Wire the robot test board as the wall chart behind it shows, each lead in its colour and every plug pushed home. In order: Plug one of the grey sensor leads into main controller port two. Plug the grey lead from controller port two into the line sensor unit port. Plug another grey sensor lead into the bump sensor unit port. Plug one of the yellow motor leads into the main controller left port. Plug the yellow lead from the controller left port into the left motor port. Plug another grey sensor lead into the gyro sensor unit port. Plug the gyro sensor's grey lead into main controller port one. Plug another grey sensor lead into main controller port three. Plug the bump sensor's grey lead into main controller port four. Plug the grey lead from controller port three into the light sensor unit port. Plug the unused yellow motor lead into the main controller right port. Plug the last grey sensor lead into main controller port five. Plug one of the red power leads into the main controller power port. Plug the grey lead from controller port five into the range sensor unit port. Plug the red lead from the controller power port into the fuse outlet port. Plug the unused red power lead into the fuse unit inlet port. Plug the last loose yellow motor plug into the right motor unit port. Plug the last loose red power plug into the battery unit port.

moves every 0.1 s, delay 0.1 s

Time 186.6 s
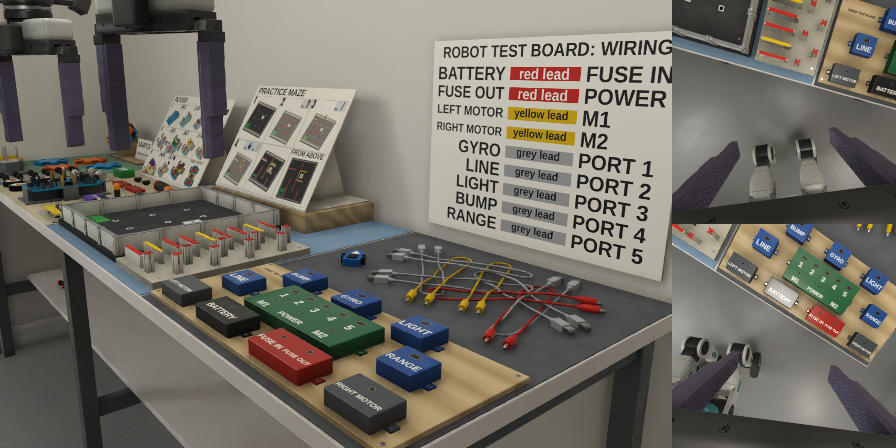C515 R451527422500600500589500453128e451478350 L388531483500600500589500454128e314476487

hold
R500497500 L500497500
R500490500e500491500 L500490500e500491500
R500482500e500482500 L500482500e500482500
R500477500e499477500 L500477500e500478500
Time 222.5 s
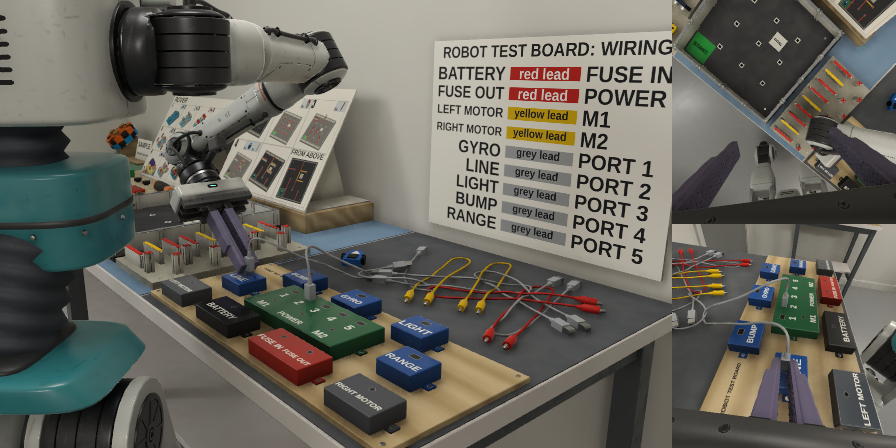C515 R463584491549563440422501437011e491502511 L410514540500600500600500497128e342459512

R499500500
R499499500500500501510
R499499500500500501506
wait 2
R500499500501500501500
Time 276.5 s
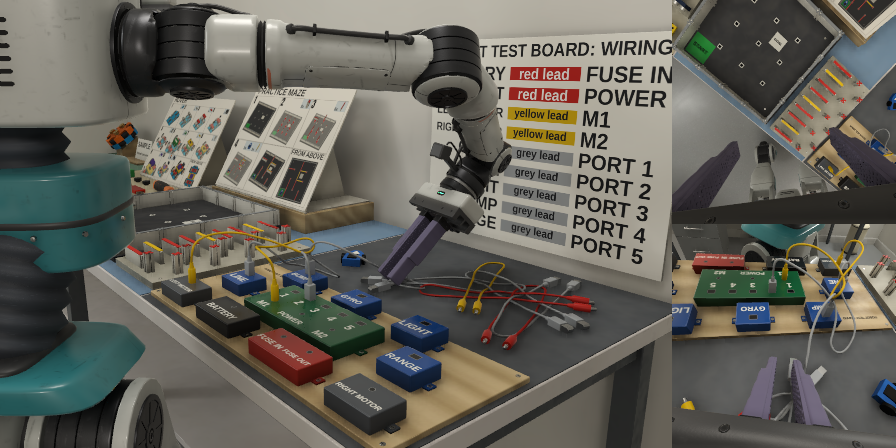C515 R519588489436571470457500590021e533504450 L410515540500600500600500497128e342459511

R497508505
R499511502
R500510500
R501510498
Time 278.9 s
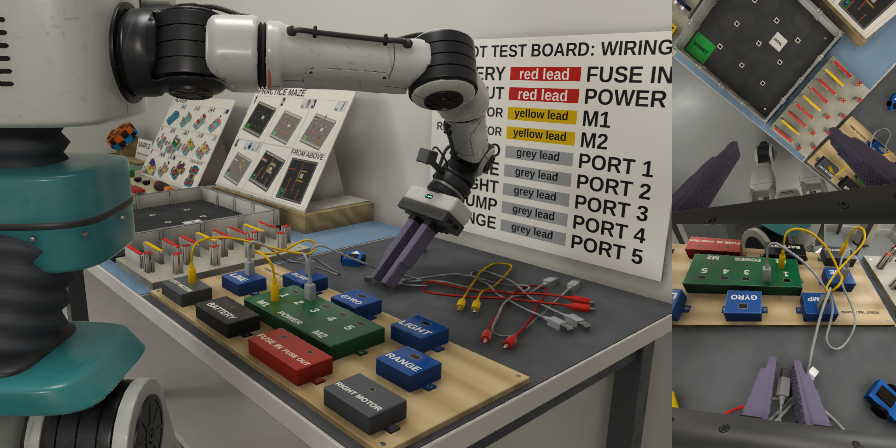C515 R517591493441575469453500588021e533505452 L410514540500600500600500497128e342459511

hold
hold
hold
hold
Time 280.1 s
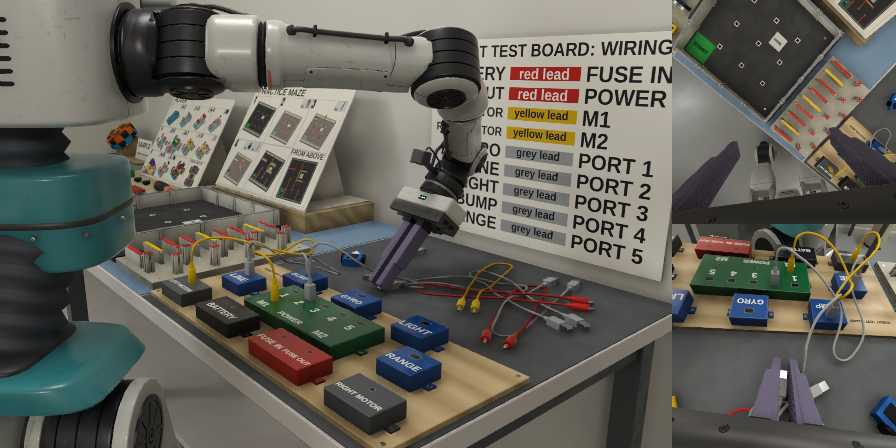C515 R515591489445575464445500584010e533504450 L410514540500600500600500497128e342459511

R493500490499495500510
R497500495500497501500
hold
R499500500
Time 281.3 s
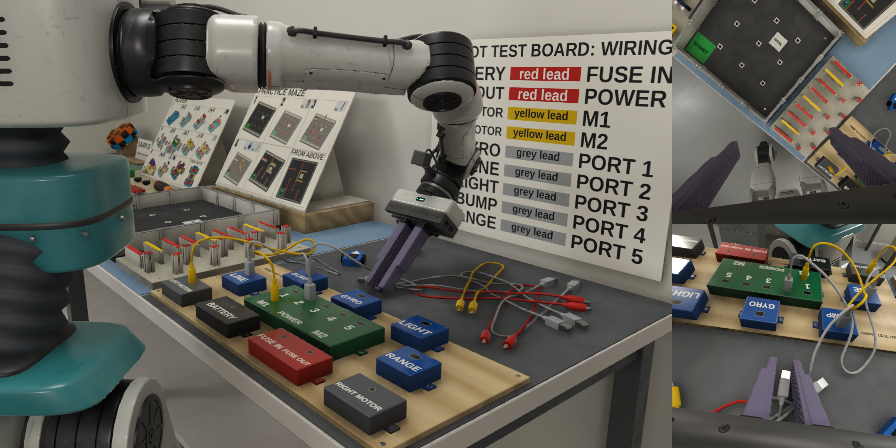C515 R515591487446572457438500578020e533505454 L410514540500600500600500497128e342458511

hold
R502503501501500499479
hold
hold
hold
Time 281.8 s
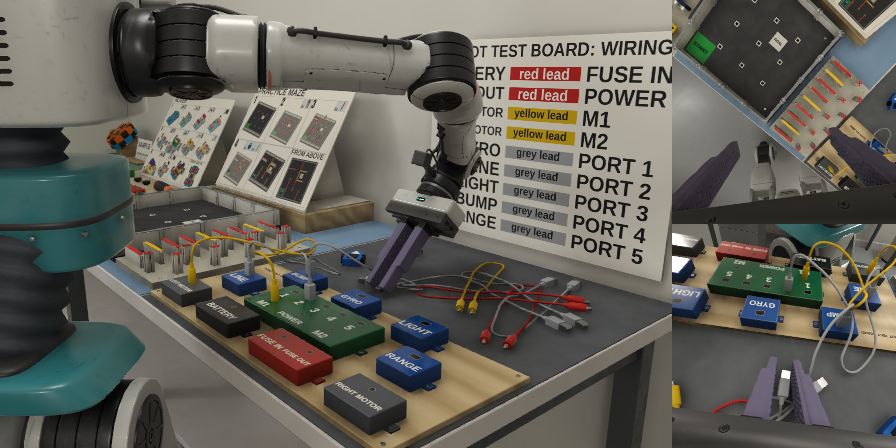C515 R515591487446573457438500578015e533505454 L410514540500600500600500497128e342459511

R501502500
hold
R501501497500497500500
R501501492500491500500
R501500486500485500500
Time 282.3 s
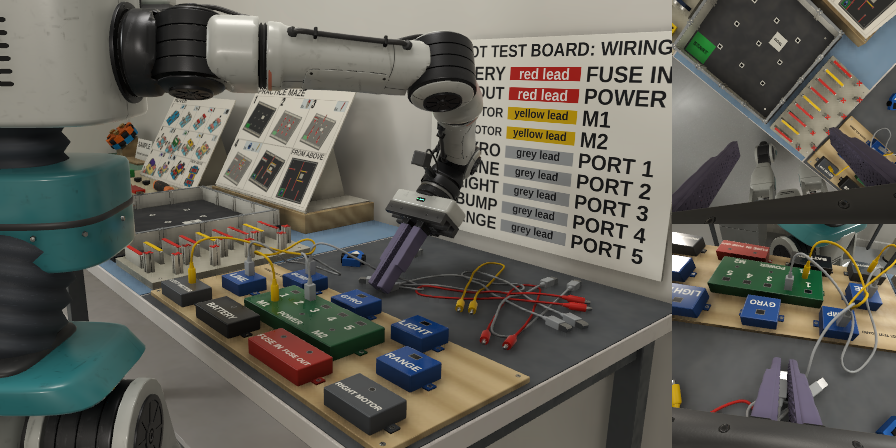C515 R516591487447573456436500577010e533505454 L410514540500600500600500497128e342459511

R500499481499482499500
R500499478499481500500
R502500478500481500500
R505500477500482500500
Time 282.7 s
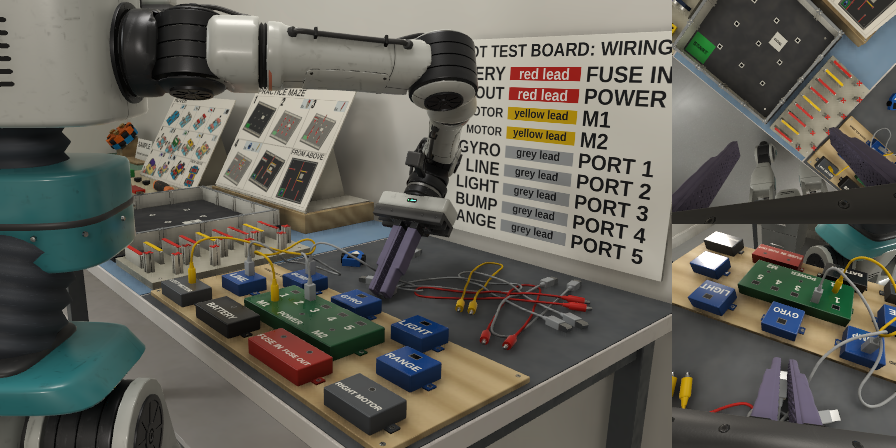C515 R516591479461573444419501558010e533505452 L410514540500600500600500497128e342459511

R507499478500482500500
R510500480499482500500
R512500482499483500500
R513500484500483500500
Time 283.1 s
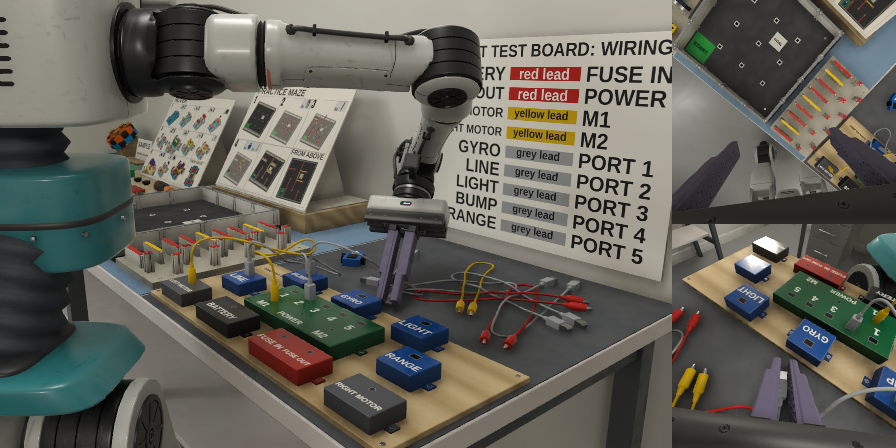C515 R519591470478573435406501533010e533504449 L410514540500600500600500497128e342459511

R513501486500483500500
R511501490499484500500
R509502493500486500500
R506502496500490500511
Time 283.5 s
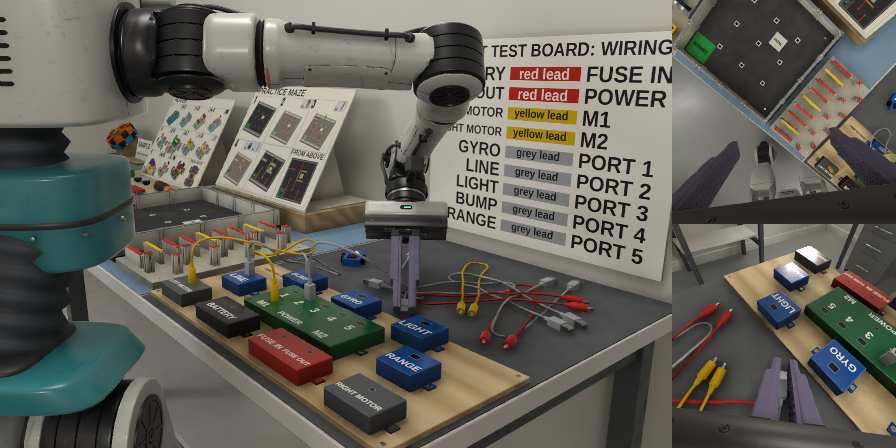C515 R524591464495573431400501508010e534503446 L410514540500600500600500497128e342459511

R504502497
hold
hold
R499494504499500500500
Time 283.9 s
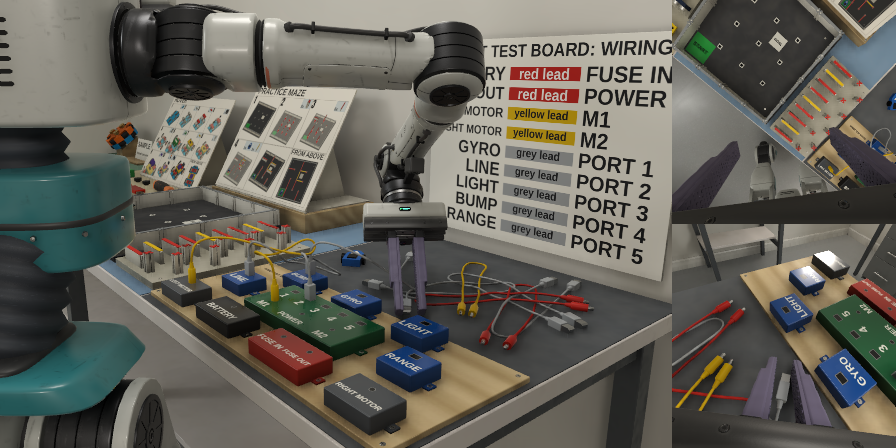C515 R526592463501573431400501499021e534503446 L410515540500600500600500497128e342459511

R498484510498500500500
R498475520498500500500
R497469530e499498518
R497474527e499497517
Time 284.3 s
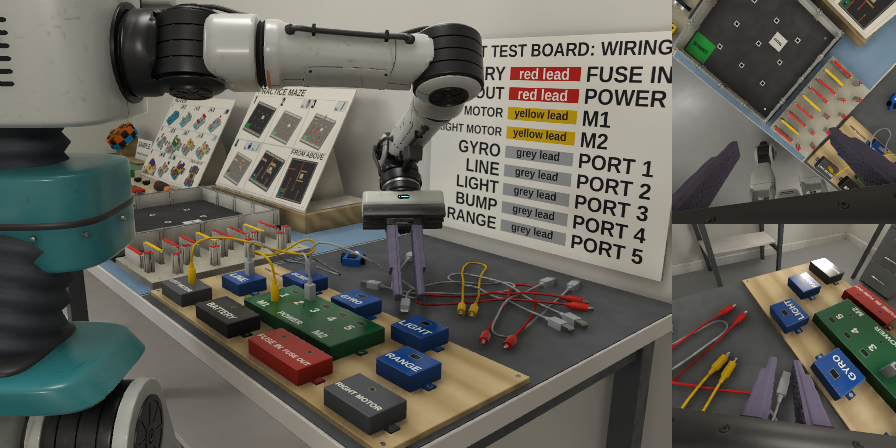C515 R526585467501571430400501499021e533503448 L410514540500600500600500497128e342459511

R499487513e499498509
hold
hold
hold
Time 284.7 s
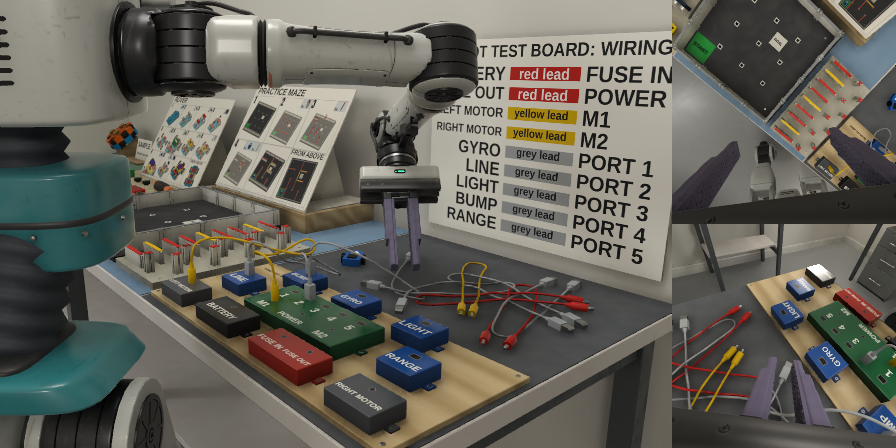C515 R525578474501571430400501499021e533502453 L410515540500600500600500497128e342458511

hold
hold
hold
hold
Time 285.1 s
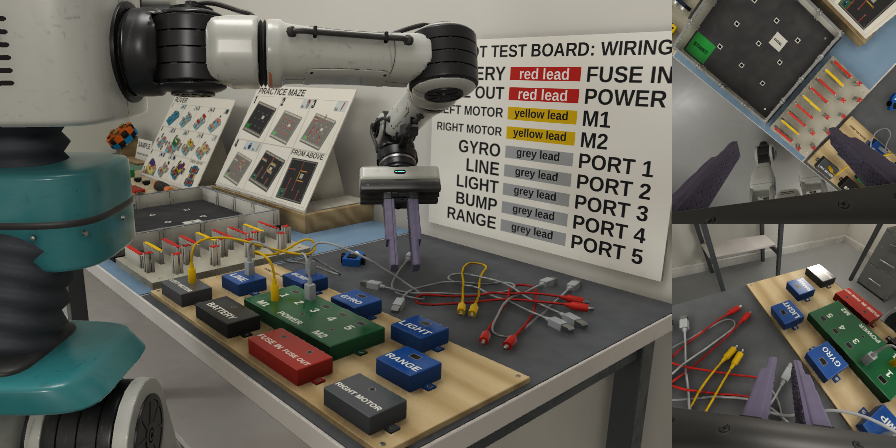C515 R525578474501571430400501499021e533502453 L410514540500600500600500497128e342458511

hold
hold
hold
hold
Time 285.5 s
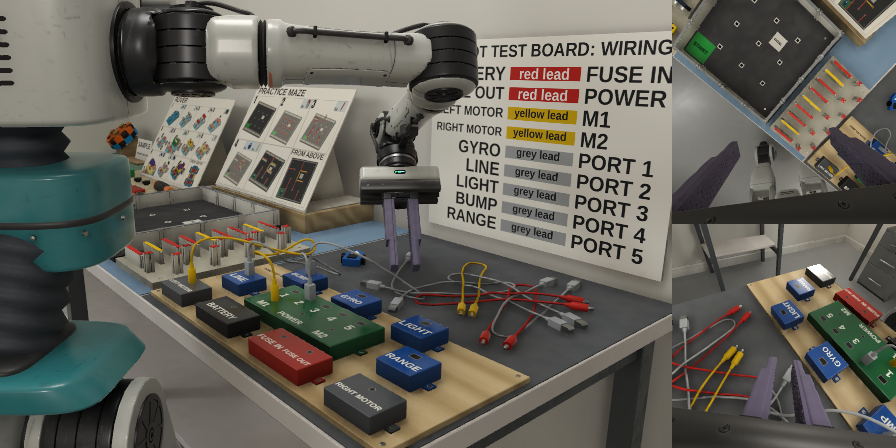C515 R525578474501571430400501499021e533502453 L410514540500600500600500497128e342458511

hold
R499501499501503500500
R498502498502507500500
R498505497503512500500
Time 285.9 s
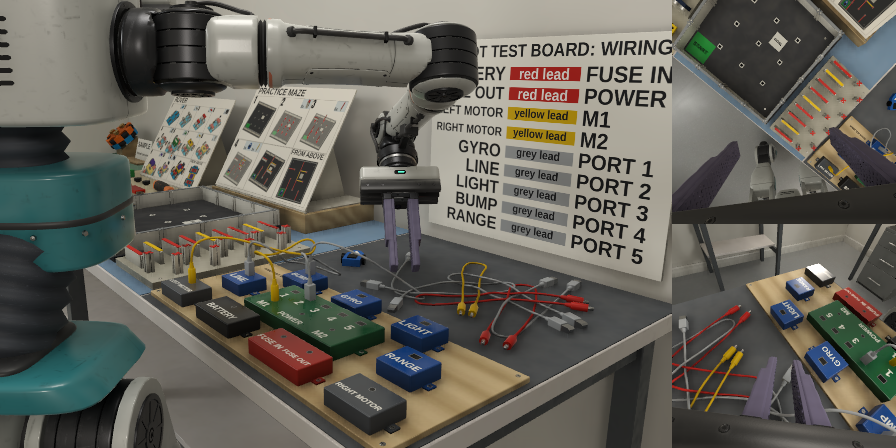C515 R525579474500571430400501501021e533502452 L410515540500600500600500497128e342458511

R498510497504515500500
R498515497504515500500
R498517497503513499500
R499518499502508499500
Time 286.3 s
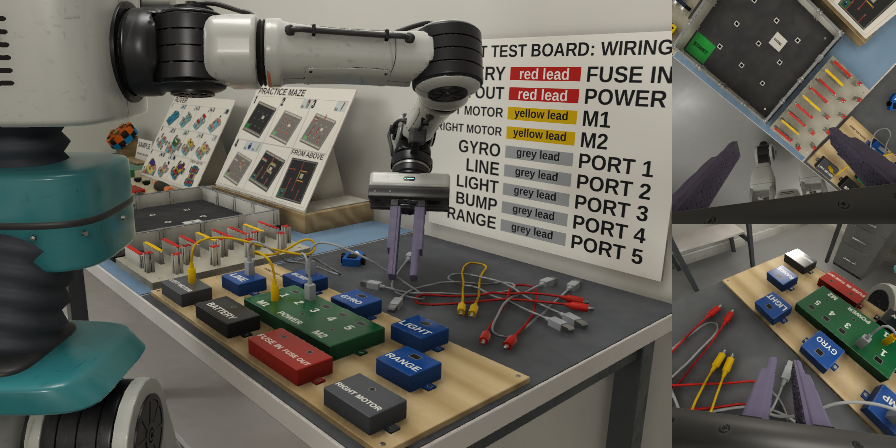C515 R524583473486575435402500521021e534502448 L410514540500600500600500497128e342458511

R500518500502503500500
R500514500
R500509500
R500509500500500500479
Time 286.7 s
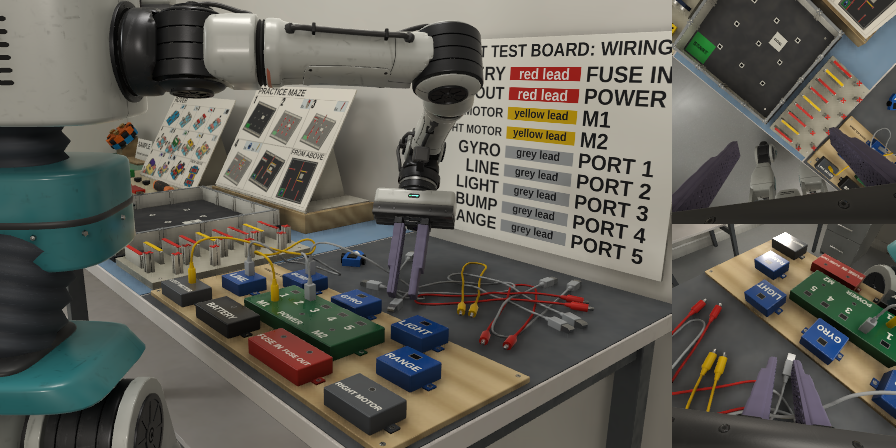C515 R524589473482576438404500528021e534503448 L410514540500600500600500497128e342458511

hold
hold
hold
hold
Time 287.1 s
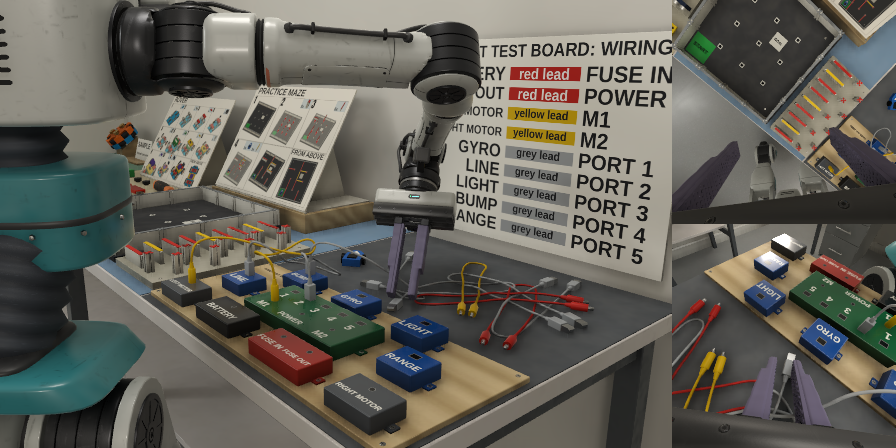C515 R524589473481575437404499529021e533503449 L410515540500600500600500497128e342458511

hold
hold
hold
hold
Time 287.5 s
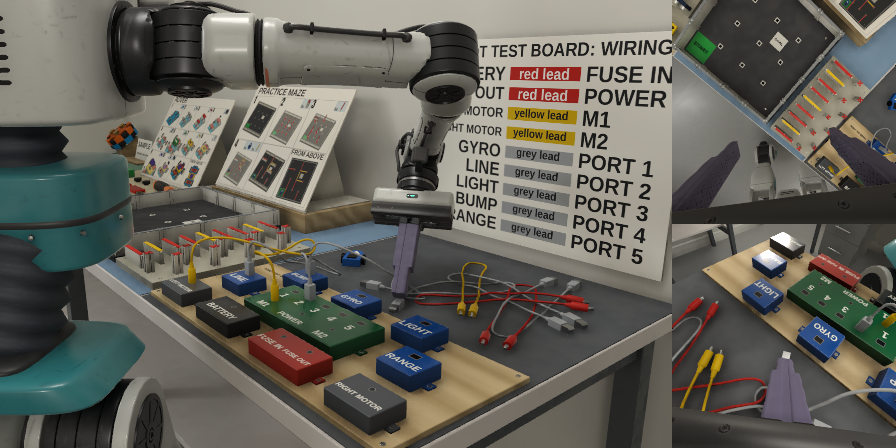C515 R523589473480576438404499529000e533503449 L410515540500600500600500497128e342458511

hold
R504509496501500498521
hold
hold
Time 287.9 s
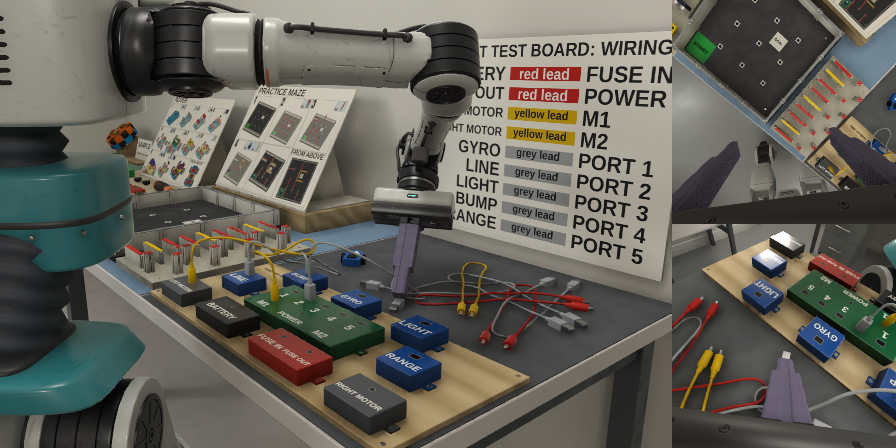C515 R523589473480576438404499529000e533503449 L410514540500600500600500497128e342458511

hold
hold
hold
R500505496
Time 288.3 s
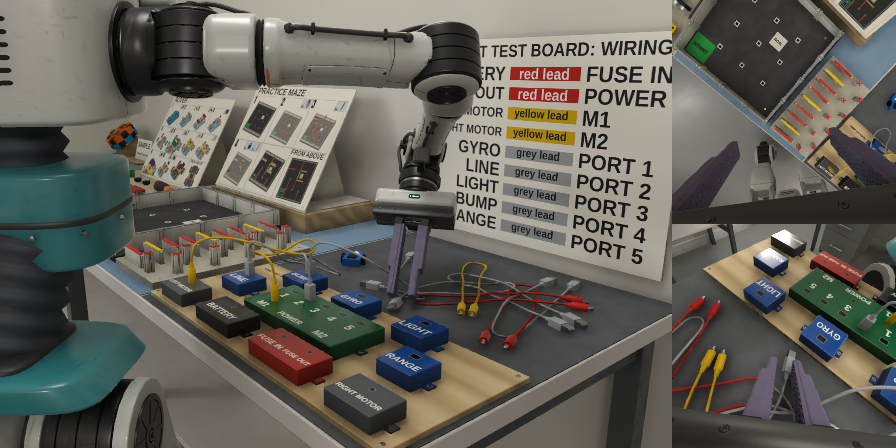C515 R524590474481577439404499529021e533503449 L410515540500600500600500497128e342458511

R501503496
R501497496
R500491496
R500488499
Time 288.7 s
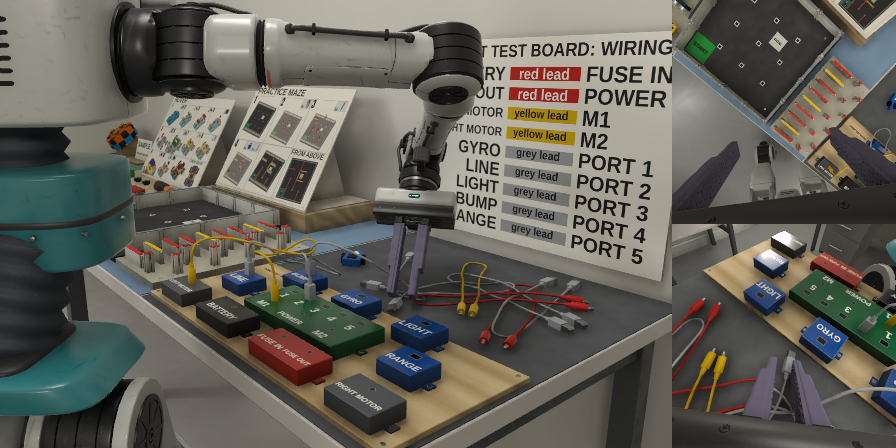C515 R524589472481577439404500529021e534503448 L410515540500600500600500497128e342458511

R500490501
R500494500
hold
R500499500
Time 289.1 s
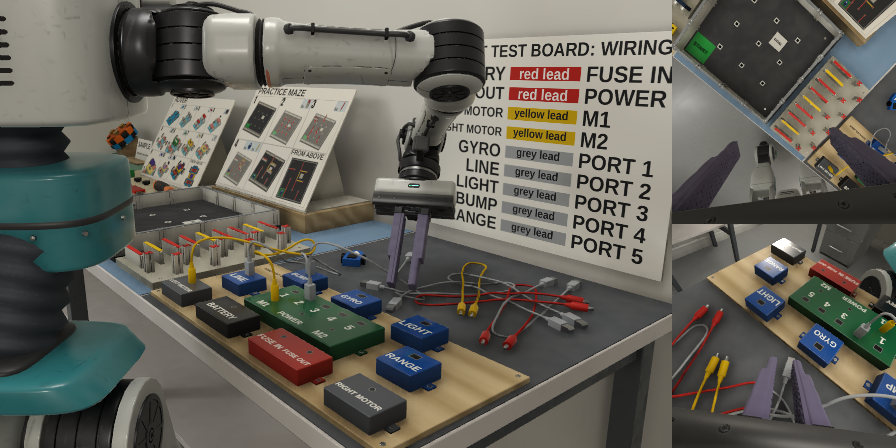C515 R524585473482577439404500529021e534502446 L410514540500600500600500497128e342458511

hold
hold
R499501500500501500506
R498501500500504500500
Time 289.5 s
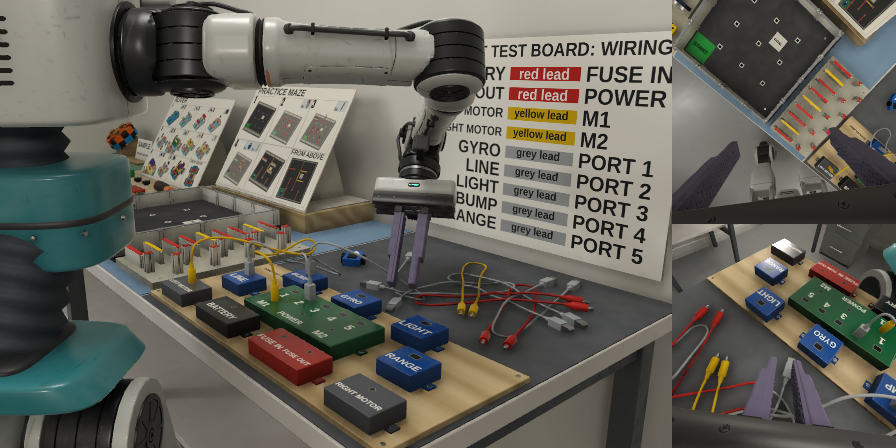C515 R524585473481577439404500529021e534502446 L410514540500600500600500497128e342458511

R497503501501506500500
R497505501501507499500
R496507501501508499500
R497509501501507500500
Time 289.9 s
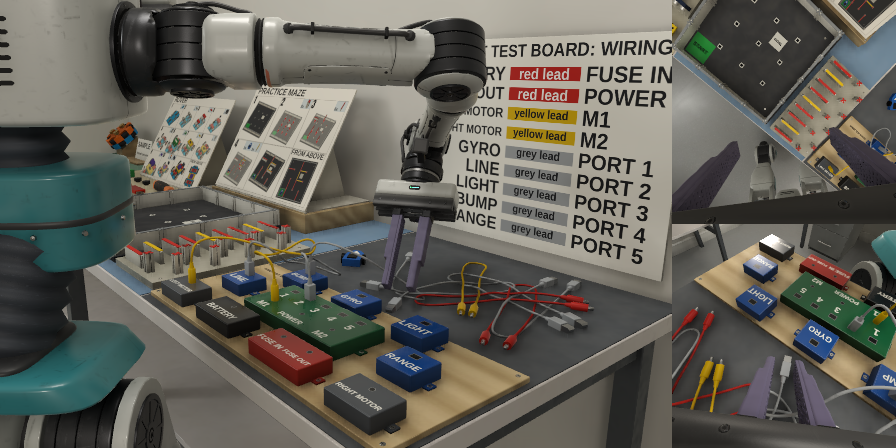C515 R522586473476577441407500538027e534502445 L410514540500600500600500497128e342458511

R498510500501504500500
R499509500501502500500
R499507500
R500505501
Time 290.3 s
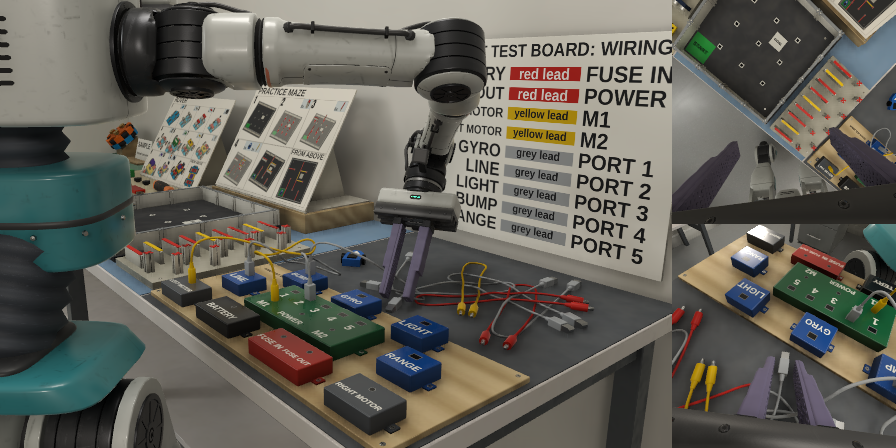C515 R521590473473578444410500543027e534502445 L410514540500600500600500497128e342458511

hold
R500501500
R500500500500500500473
hold
R500500500
hold
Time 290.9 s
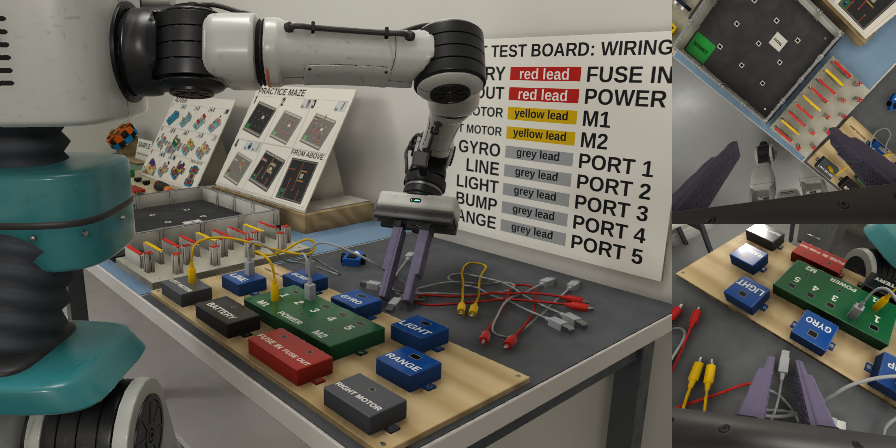C515 R521591473473578444410500543027e534502445 L410514540500600500600500497128e342458511

hold
hold
hold
hold
R500496500
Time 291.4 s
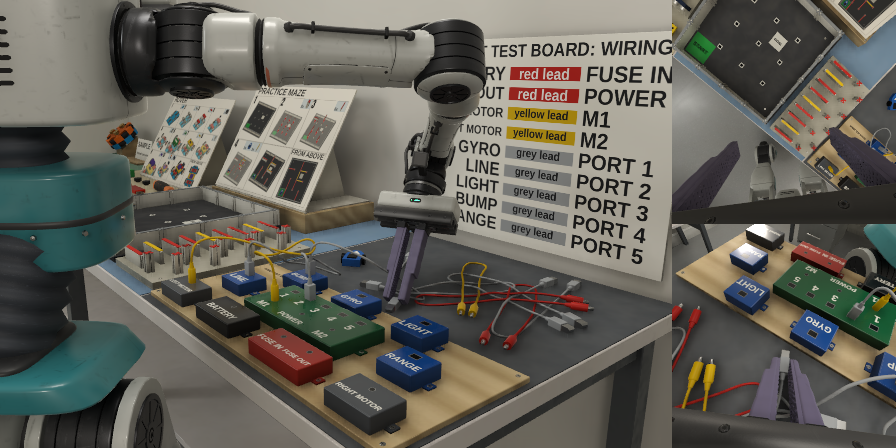C515 R521591473473578444410500543013e534502445 L410514540500600500600500497128e342458511

R500490500
R500481500500499501500
R499474499501497502500
R498471499503492507500
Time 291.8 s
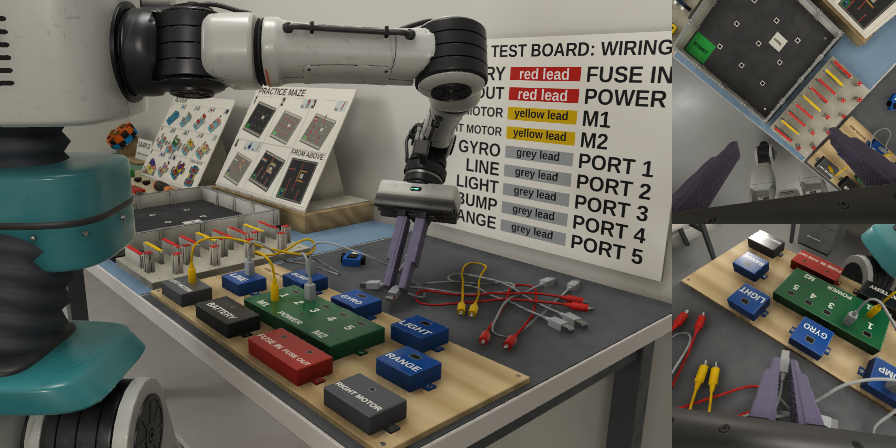C515 R521585473473578444409499542013e534501443 L410514540500600500600500497128e342458511

R497471498505487512500
R495477497508480519500
R494484497511474524500
R493490497514470527500e499501492
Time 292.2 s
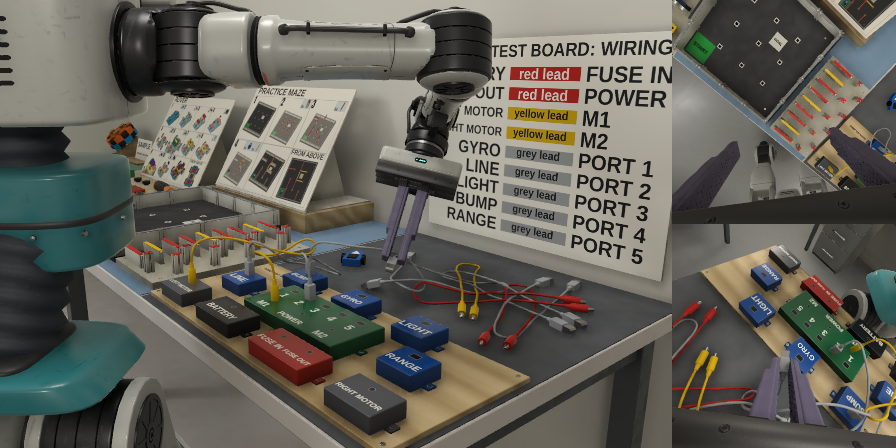C515 R520574472469578445405474517013e534500438 L410514540500600500600500497128e342458511

R493494496516468528500e499502492
R493495496517467529500e499502491 Le500501500
R492494496518468529500
R492495496519468528500
